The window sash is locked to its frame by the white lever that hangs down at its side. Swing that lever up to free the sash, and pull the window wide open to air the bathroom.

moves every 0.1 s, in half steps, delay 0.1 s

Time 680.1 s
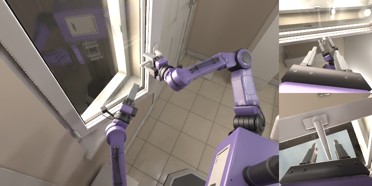C555 R506646402442525578511597476056e613642395 L494651365535480592520406472057e490694237

R578472450 L528486563492500493497
R602468461 L537484583489500493500
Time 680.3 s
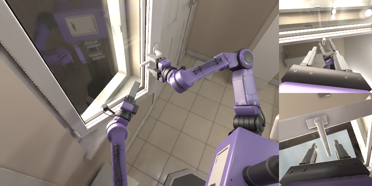C555 R510645398442525578511597476056e615641395 L495650368535481592519405474056e490692239

R618470484 L544484598488500492496
R625474514499500498500 L545482610485498491500
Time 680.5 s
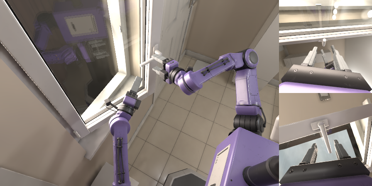C555 R518642395442525578510597477056e619641395 L498649374535483592517404476050e491689244

R625480543 L548482616487498490496
R618484566 L544482611489498493500
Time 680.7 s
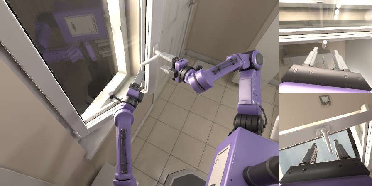C555 R527640396442525578511597476056e627644396 L502648382534485593514403480046e492685251

R610490581 L541486601495498497494
R597492584 L532488580
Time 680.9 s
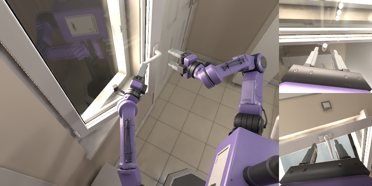C555 R536639401442526577511596476056e635650397 L505646391534487593512402482040e496680259

R581494581 L522492559500500500494
R563496568 L513494536
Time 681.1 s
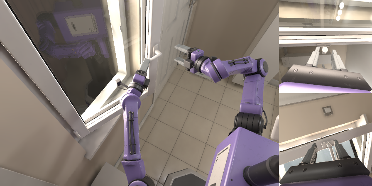C555 R544639408442526577511596476056e643659397 L508645398534488593512402483034e500678266

R546498553 L506496521500500500466
R528498531 L502498509
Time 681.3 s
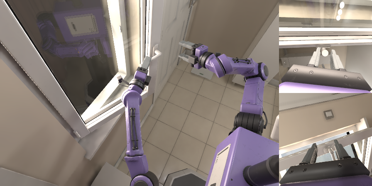C555 R549638413442526577511596476056e647665397 L508646401534488593512402483022e503677270

R515498516
hold
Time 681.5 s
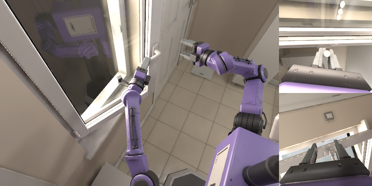C555 R550638416442526577512596476056e649669397 L508646401534488593512402483021e504677271

hold
hold
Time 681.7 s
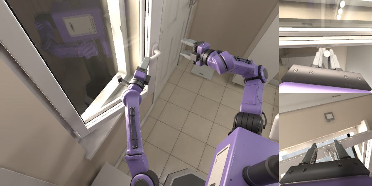C555 R551638416442526577511596476056e649670397 L508646402534488593512402483021e504677271

L506494498500500500500
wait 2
L507494499
hold
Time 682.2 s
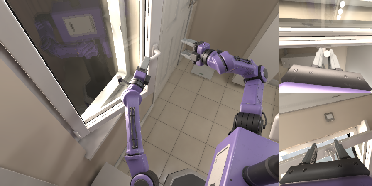C555 R551638416442526578511596476056e649670397 L508646402533488594512402483021e504677271

hold
hold
R506498498
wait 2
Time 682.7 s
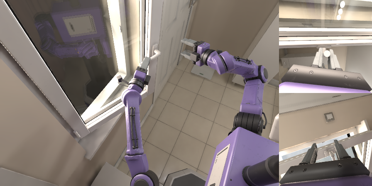C555 R551638416442526578511596476056e649670397 L508646402533488594512402483021e504677271

R506498498
hold
hold
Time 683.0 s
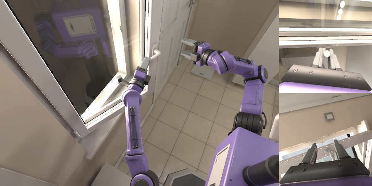C555 R551638416442526577511596476056e649670397 L508646402533488594512402483021e504677271

L511494494500502500500
L516494485500504500500
L525494467500510500500
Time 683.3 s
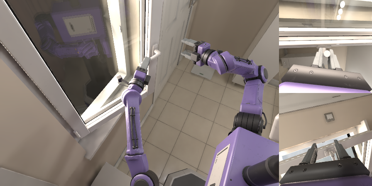C555 R551638416442526577511596476056e649670397 L508646401533488594512402483021e504677271

L537494447500516500500
L546494424500522500500
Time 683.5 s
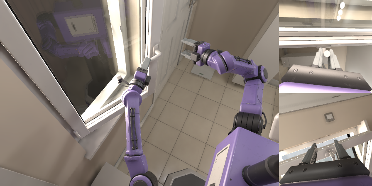C555 R551638416442526577511596476056e650670396 L509646400535488593512402483021e503677269

L554494402500528500500
L559494382501532502500
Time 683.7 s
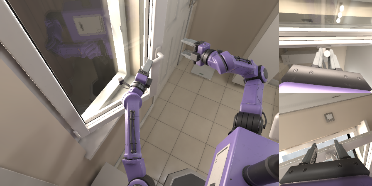C555 R551638417442526577511596476056e650670396 L512646395539488591511402483021e500678266

L559494370501536502500
L556494359501538502500
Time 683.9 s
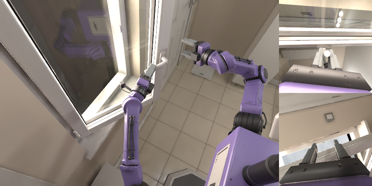C555 R552638417442526577511596476056e650670396 L516646388546488588509402482021e496680260

L548494353501540502500
L541494351501540502500
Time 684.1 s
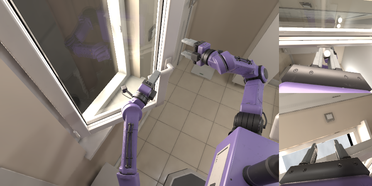C555 R552638416442526577511596476056e650670396 L520646377554488584507402481021e493683253

L534494349501540502500
L526494348501538502500
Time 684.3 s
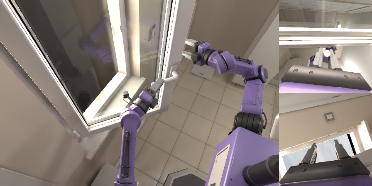C555 R552638416442526577511596476056e650670396 L523646366562488578505402481021e491686246

L518494344501538502500
L509494343501538502500
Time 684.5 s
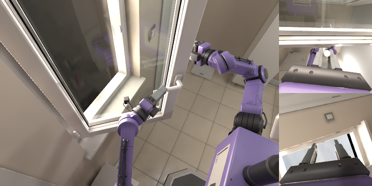C555 R552638416442526577511596476056e650670396 L525646355570488571503402480021e489688239

L502494344501538502500
L493494346503540500500
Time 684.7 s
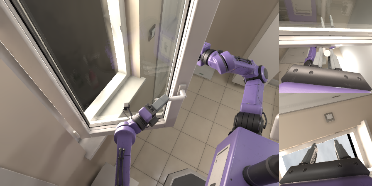C555 R552638416442526577511596476056e650670397 L526646343576488564501402480021e488690233

L486494346503540500500
L478494353503538500500
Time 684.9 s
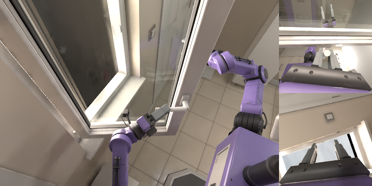C555 R552638416442526577511596476056e650670396 L526646331582488556499402480021e488691227

L474494364503534500500
L474494382503530500500
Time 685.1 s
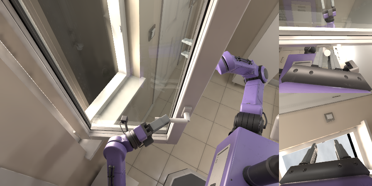C555 R552638416442526577511596476056e650670396 L525646320588488547497402480021e488692221

L475494402503524500500
L478494425503520500500
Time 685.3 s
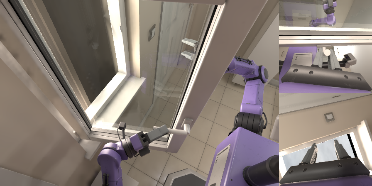C555 R552638416442526577511596476056e650670396 L523646310591488539495402481020e489693216

L483494447501514502500
L489494465501510502500
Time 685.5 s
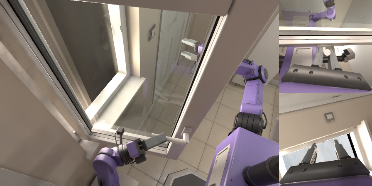C555 R552638416442526577511596476056e649670397 L521646303593488534494402481020e489693214

L492494478
L496494485503504500530
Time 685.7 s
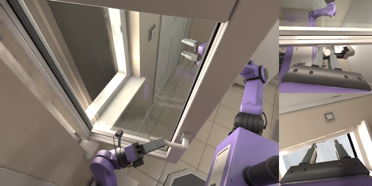C555 R552638416442526577511596476056e649670397 L520646300594488531494402481020e489693212

hold
hold
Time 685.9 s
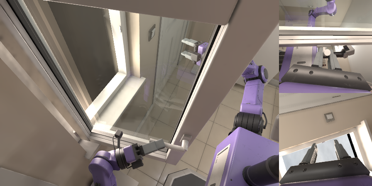C555 R552638416442526577511596476056e650670396 L520646299595488530493402481024e489692212

hold
L486502499500500500506
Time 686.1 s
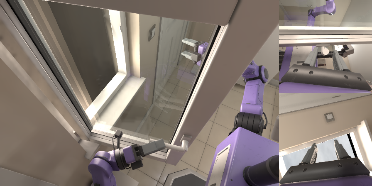C555 R552638416442526578511596476056e650670397 L520645298595488529493402480050e489692212

L463504496
L434508492
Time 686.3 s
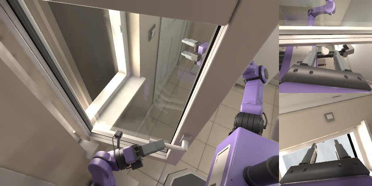C555 R552638416442526578511596476056e650670397 L519645298595488529493402480056e489692212

L407512488
L391514486
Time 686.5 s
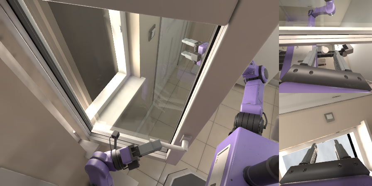C555 R552638416442526577511596476056e650670397 L516645298595488529493402480056e489692212

L383514487
L395512488
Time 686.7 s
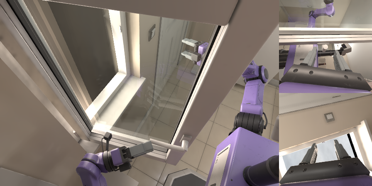C555 R552638416442526577511596476056e650670396 L508647297595488529493402480056e489691214

L416510491
L444508494
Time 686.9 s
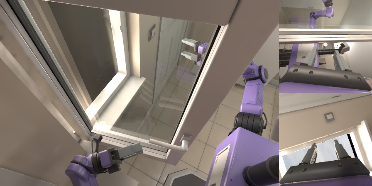C555 R552638416442526578511596476056e650670396 L499648296595487529493402480056e488690216

L469504497
hold
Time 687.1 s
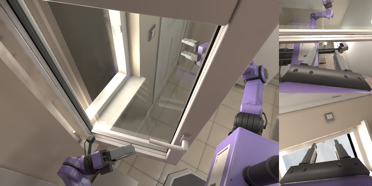C555 R552638416442526578511596476056e650670396 L493648295595488529493402480056e488688218

L496500498
hold
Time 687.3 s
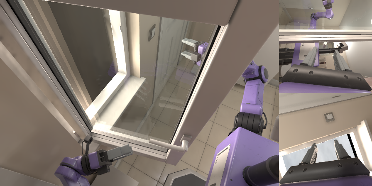C555 R552638416442526578511596476056e650670396 L491649295595488529493402480056e487688218

hold
hold
